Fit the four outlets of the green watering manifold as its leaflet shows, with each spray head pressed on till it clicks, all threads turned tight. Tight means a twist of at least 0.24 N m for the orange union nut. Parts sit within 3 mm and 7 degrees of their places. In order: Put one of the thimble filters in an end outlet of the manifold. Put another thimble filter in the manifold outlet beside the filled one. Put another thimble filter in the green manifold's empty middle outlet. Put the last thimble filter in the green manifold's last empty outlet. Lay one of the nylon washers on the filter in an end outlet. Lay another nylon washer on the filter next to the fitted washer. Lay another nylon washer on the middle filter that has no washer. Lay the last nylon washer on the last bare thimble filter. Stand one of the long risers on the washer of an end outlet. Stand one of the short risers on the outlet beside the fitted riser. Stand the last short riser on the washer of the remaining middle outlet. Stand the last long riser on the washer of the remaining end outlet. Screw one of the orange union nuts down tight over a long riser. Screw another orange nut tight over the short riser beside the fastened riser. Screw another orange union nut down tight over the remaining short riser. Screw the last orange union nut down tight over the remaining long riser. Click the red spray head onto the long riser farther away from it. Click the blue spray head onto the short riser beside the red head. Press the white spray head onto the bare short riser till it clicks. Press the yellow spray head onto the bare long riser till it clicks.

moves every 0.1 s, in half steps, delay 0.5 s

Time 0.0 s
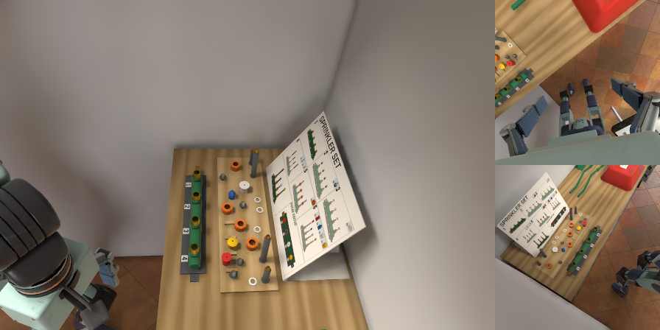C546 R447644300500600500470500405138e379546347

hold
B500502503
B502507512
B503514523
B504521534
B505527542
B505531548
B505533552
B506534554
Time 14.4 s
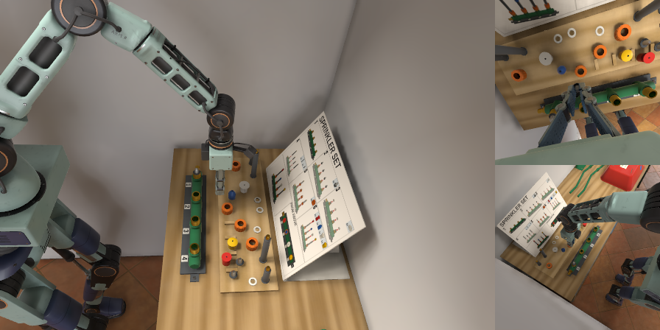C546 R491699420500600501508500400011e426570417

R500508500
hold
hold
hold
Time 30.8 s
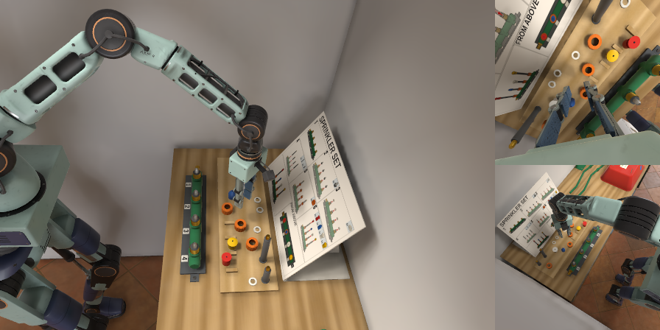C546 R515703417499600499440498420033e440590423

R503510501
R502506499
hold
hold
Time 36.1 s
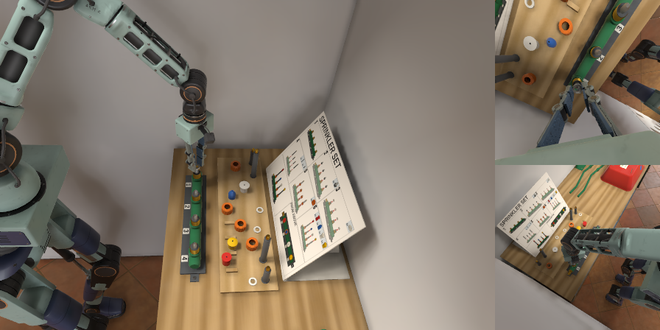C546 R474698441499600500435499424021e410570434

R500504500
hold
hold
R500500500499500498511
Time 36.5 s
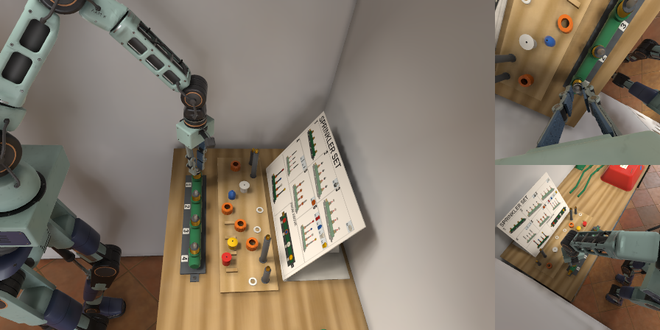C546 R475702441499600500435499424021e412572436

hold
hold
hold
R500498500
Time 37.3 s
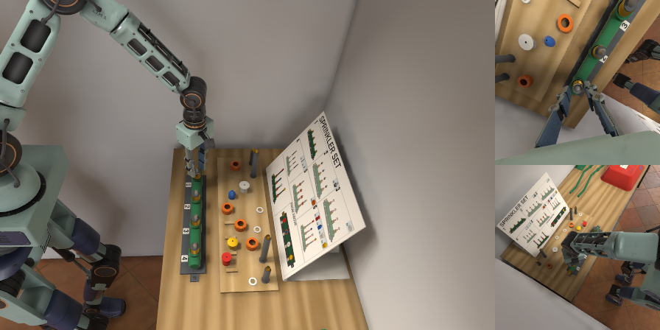C546 R475703441500600500435500424032e412572436

R572490469501470502500
R588502462500462500500
R595512457500460500500
R593516458500460500500
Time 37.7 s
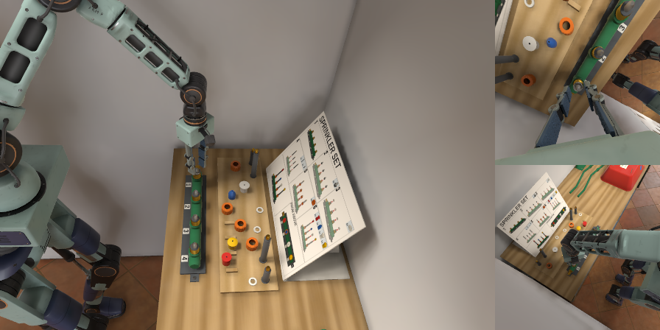C546 R475699441500600500436500423032e410571435

R593518458501460497500
R593522458501460497500
R593526458502460499500
R588530462502462499500
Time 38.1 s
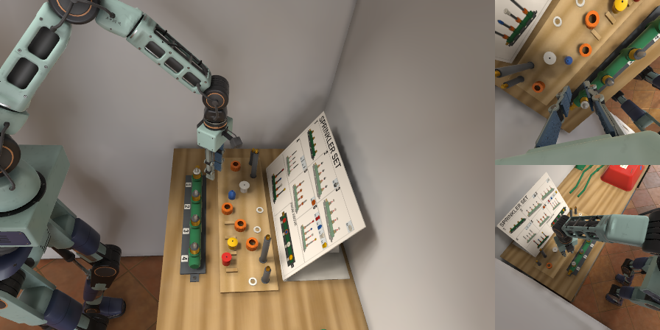C546 R491698434499600500456499410032e420574430

R571530467501468497500
R552528475501478497500
R529522487501488497500e517532495
R512518497e506516504
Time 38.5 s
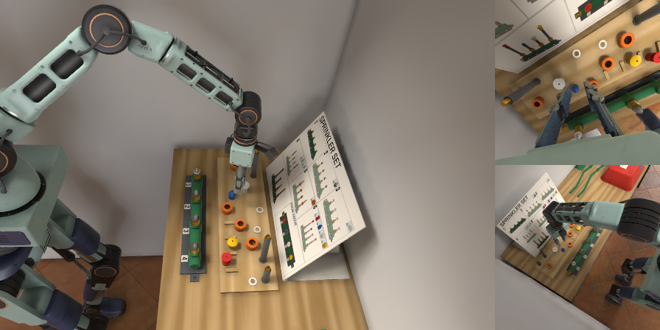C546 R512702424499600500485499401032e436585423

R501510502
R500506500499500498500
R500502500
hold
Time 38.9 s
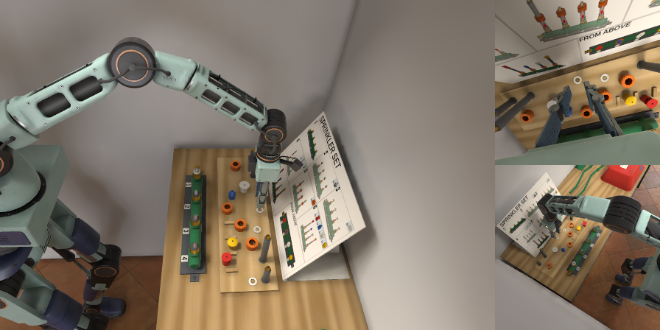C546 R526708418498600500506500400032e448598416

hold
hold
R500514500
R498528501
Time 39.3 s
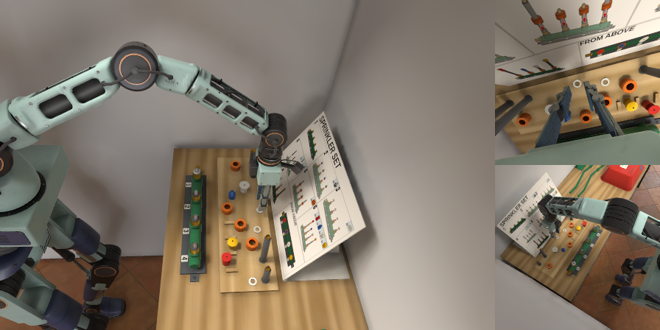C546 R526710418499600500508500400032e449600416

R498538501
R500536500
R502528499
R502514499
R500508500
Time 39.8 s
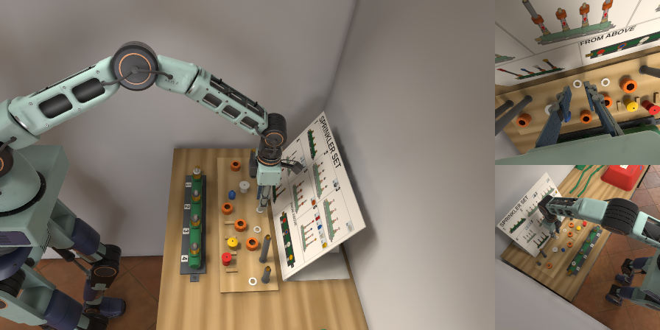C546 R526712418499600500508500400032e449602416

hold
hold
R500504500500500500487
hold
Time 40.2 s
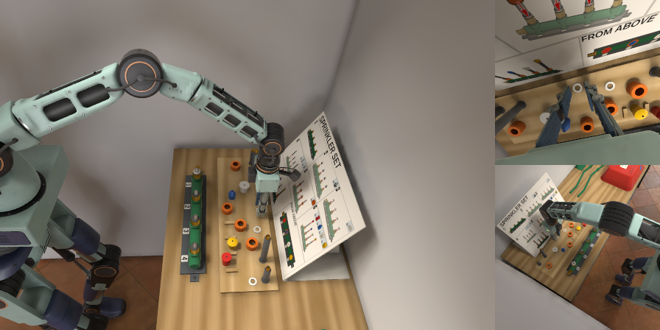C546 R526719418499600500508500400032e451605416

hold
hold
hold
hold
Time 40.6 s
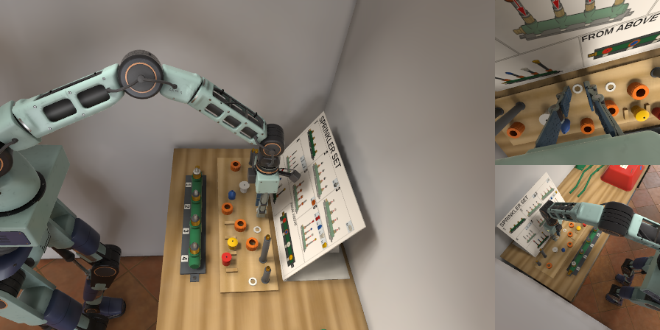C546 R526719418500600500508500400032e451605416

R500482500500500500497
R494460501
R472440501
R445436500
R422438501
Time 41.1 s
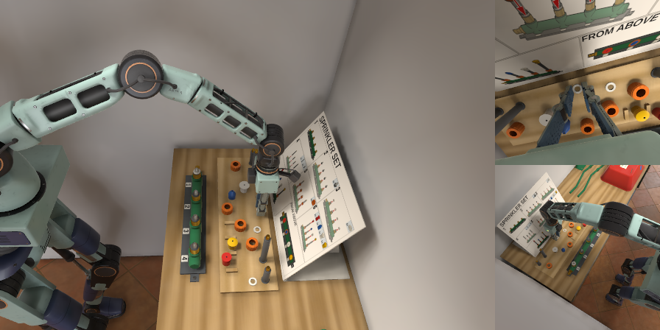C546 R526719418500600500508500400022e451605416

R407448501
R399456502499500503500
R394464502e429428507
R392472501e427434503
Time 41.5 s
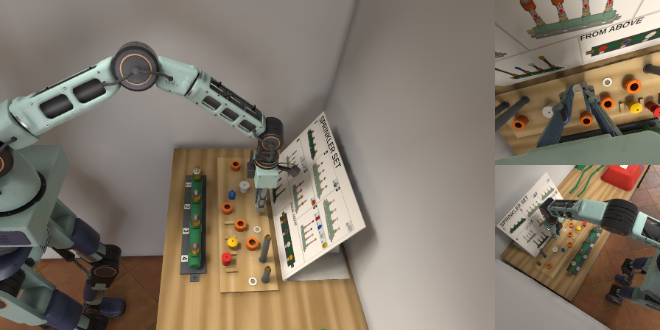C546 R524712418500600500507500400022e448598417

R392476501e429440496
R405486502e441452495
R423496503e456468495
R454508500e480486498
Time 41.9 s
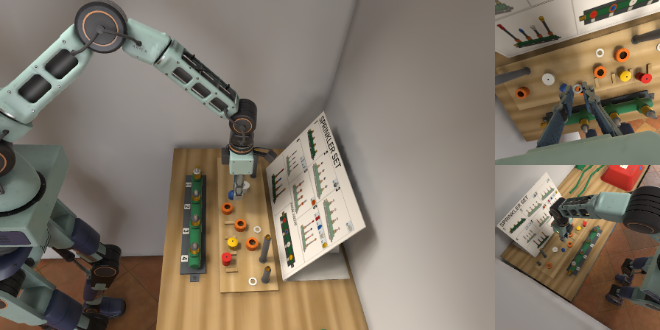C546 R505700418501600500507500400022e434578418

R482514499e499502503
R496512500
R500506500
hold
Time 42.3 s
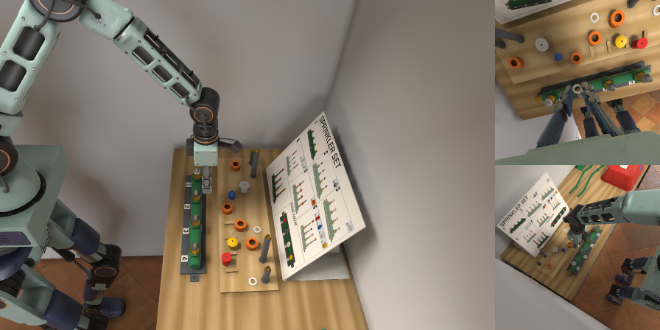C546 R482695419501600500507500400022e418565417

hold
R501510502
R501518502
R501522502
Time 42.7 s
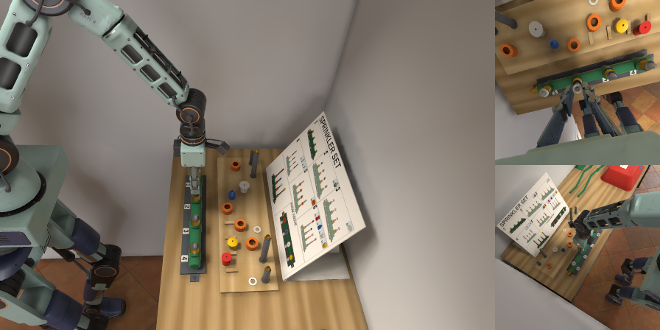C546 R476697419499600500507500400022e416563417

R500520500
R500516500
R500512500
R500508500
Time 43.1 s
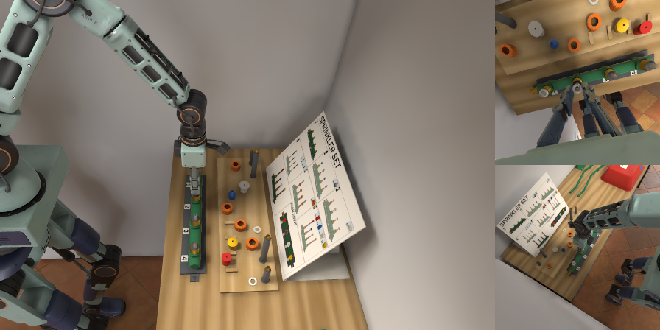C546 R476698419499600500507500400022e417564418

hold
hold
R500502500500500500511
R500500500
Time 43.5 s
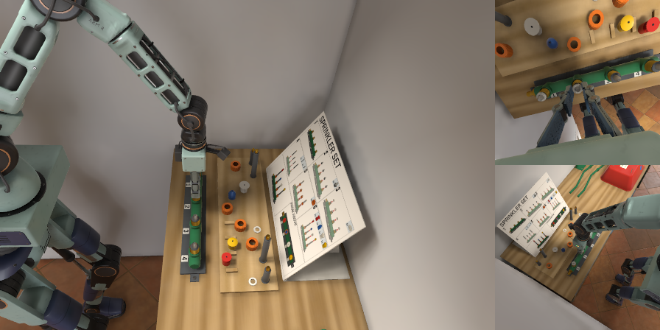C546 R476702419499600500507500400022e419566418

hold
hold
R500496500
R502482499
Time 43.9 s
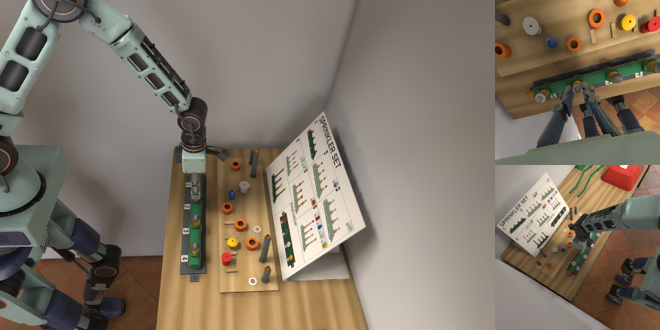C546 R476703419499600500507500400022e420567419

R509468496
R535466485
R561476476
R585492465
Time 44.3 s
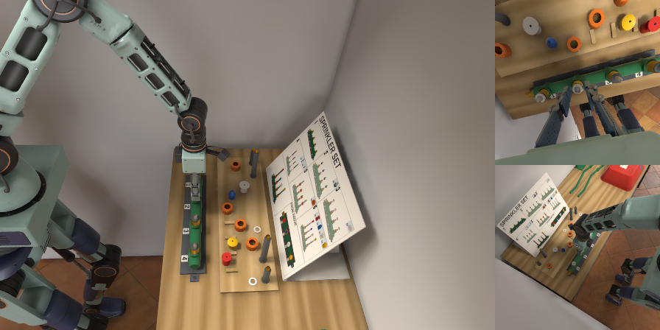C546 R476703419499600500507500400033e420566419

R596508461
R600518459
R598524460
R596530461e566566487
